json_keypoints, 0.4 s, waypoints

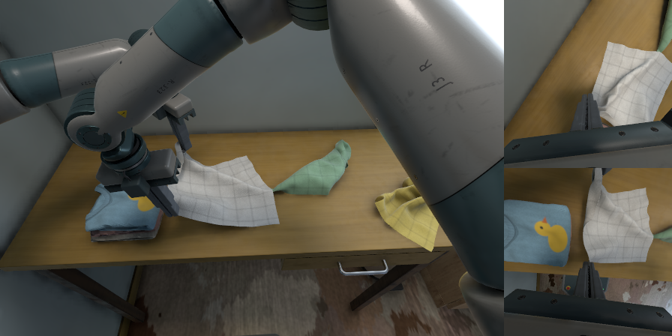R 433 162 942, 3 -15 -99, 0 -99 15, 2. L 646 158 940, 3 -7 -100, -71 -70 2, 2. Base. Head -3 49. Camera 134 -1 1418, 66 -3 -75, -5 -100 0
{"right": {"points": [429.7, 179.9, 1060.9, 433.1, 172.3, 940.7, 433.1, 150.8, 944.0]}, "left": {"points": [642.3, 166.5, 1060.0, 638.5, 150.7, 940.6, 653.9, 166.1, 940.1]}, "base": [0.0, 0.0, 0.000], "head": [-0.050, 0.851]}

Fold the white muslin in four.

{"right": {"points": [430.2, 219.0, 1054.6, 433.5, 210.0, 934.6, 433.5, 190.0, 937.8]}, "left": {"points": [642.8, 201.0, 1053.7, 639.7, 189.0, 934.0, 653.6, 203.3, 933.8]}, "base": [0.0, 0.2, 0.000]}
